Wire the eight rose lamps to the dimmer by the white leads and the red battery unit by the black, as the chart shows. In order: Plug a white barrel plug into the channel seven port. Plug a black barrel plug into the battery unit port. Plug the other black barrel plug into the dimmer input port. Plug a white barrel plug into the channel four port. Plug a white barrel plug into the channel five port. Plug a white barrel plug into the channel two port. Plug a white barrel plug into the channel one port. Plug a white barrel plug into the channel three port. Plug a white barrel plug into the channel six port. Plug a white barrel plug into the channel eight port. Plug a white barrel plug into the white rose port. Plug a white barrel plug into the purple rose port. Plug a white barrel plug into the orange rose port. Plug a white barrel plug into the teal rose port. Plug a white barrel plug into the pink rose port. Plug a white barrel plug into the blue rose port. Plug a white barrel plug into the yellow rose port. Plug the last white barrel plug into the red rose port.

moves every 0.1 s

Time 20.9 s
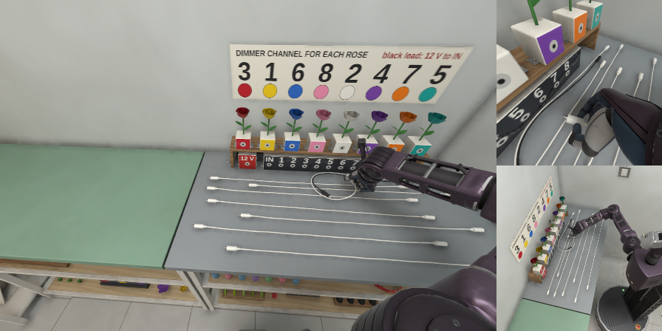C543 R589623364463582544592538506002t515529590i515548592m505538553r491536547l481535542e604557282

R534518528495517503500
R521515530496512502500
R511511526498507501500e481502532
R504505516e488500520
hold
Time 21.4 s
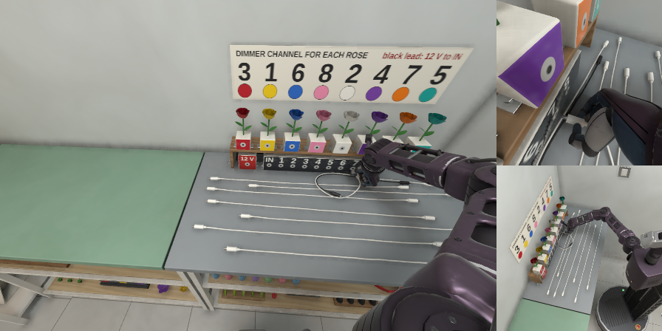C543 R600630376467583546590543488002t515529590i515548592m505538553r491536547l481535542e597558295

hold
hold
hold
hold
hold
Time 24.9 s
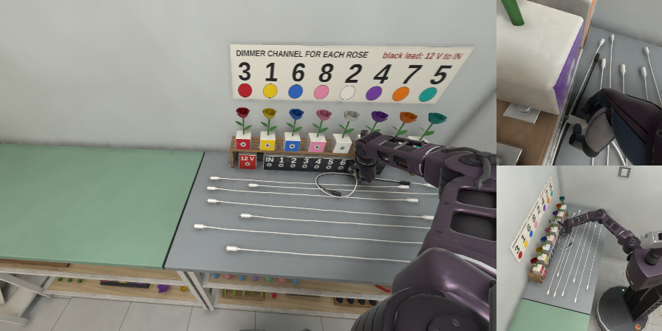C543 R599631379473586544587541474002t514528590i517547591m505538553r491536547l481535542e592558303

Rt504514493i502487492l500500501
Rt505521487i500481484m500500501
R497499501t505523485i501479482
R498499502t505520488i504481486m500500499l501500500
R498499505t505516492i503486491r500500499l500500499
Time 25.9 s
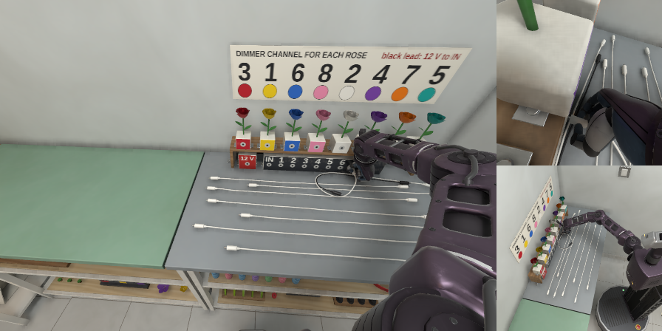C543 R599631381473586544587541473001t512529590i516547591m505538552r491536546l481536542e589559306

R497500507t507522486i505479484
hold
hold
R497499500
R498500497
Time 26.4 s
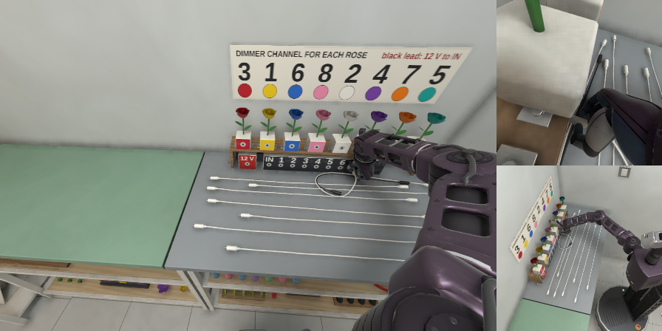C543 R599631382473586544587541474000t513530590i516547591m505538553r491536546l482536542e589559305

R498500497
hold
hold
Rt505517490i504484489
R498499499t501506497i501494497
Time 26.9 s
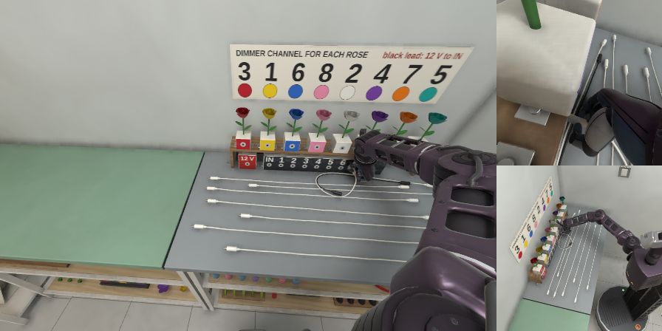C543 R599631381473586544587541474001t514529590i516547591m505538553r491536546l482536542e590558304

Rt500499500i500501500
Rt500497500i500503500
Rt500495501i500504500
Rt500494501i499506500m500499504r500499503l500499503
Rt500497500i499505500m500500505l501497503
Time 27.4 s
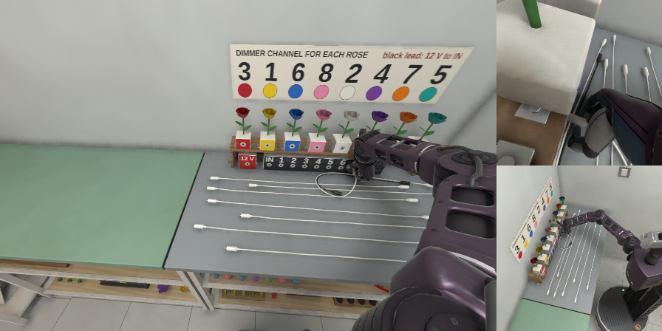C543 R599631381473586544587541474008t514524591i515553591m505537554r491536547l482535543e590558304

Ri499503500m500500505r500498506l500499503
Rm500500505r500499503l501499505
Rt500501500i500499500m500499504r501498503
Rm500499503r500499503
Rm500500502
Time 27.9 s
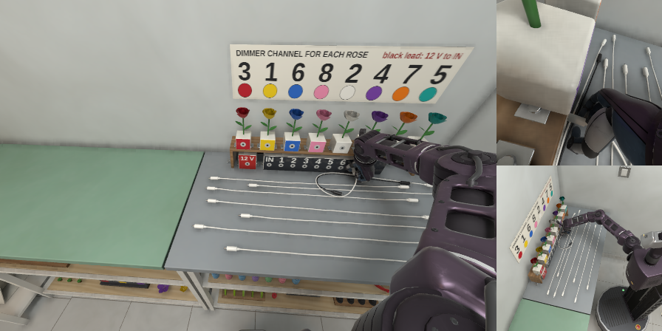C543 R599631381473586544587541474010t514524590i514555591m505537561r492533552l482533549e590558304

R500498498m500500502l500500501
R501490493r500501501
R503482487500497499500
R501481483500492495500
R498487483499486492500r500500501
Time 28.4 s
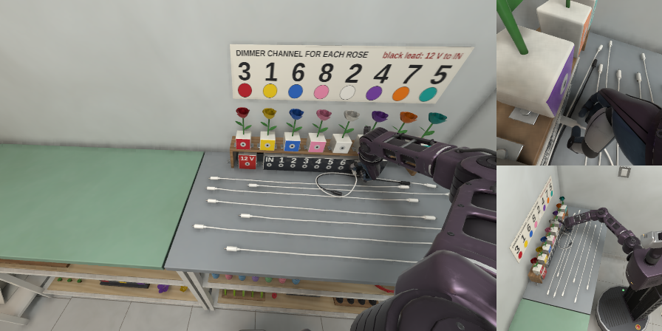C543 R600626377473586543589540476009t514524590i515555591m505536563r492534555l482533550e595557298

R495491484498483490500
R494493484498483490500
R494493484498483490500
R495493483498483490500
R497492483498482490500
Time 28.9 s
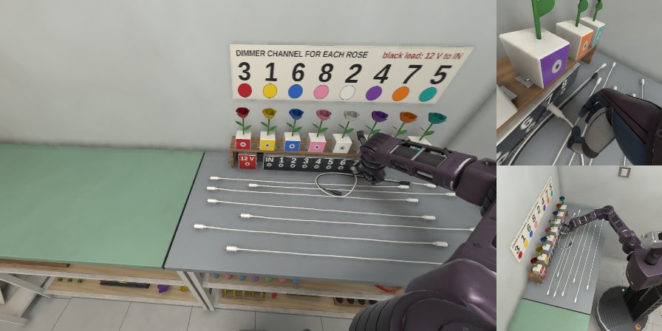C543 R598622368478592532598522505009t514524590i515555591m505536563r492534556l482533550e601556290

R499492483499482490500
R501491484499482490500
R503490486498483490500
R505489487498483489500e507504480
R507489488498483489500e508505479
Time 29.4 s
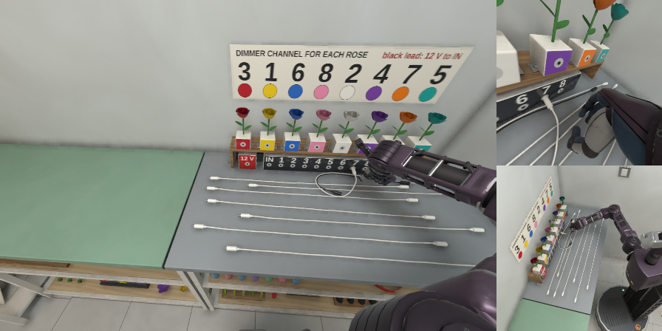C543 R599617361486596524594505534009t514524590i515555591m505536563r492534556l482533550e606557280

R509489489498483490500
R510489490498483490500
R511489492499483490500
R510489493499484491500
R506493495499489494500
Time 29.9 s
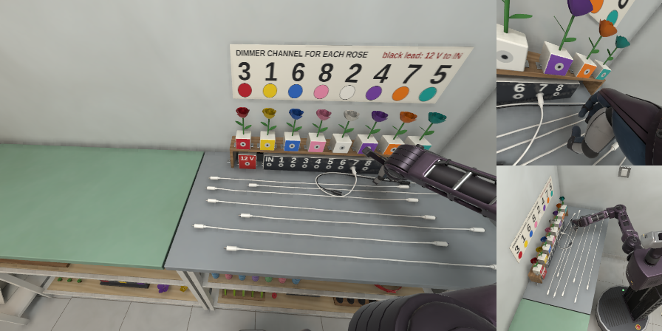C543 R605612356497598519580491560009t514524590i515555591m505536563r492534556l482533550e609558270

R502497498
hold
hold
hold
hold
B500501500
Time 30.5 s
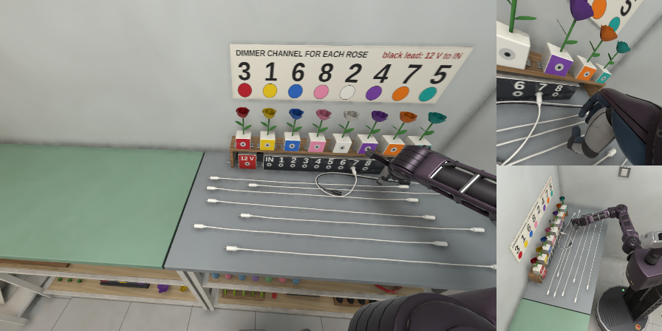C543 R605611355498598518577490563009t514524590i515555591m505536563r492534556l482533550e609558268

B500508500
B500522500
B501538500
B501549499
R496497499500500499500 B501556499
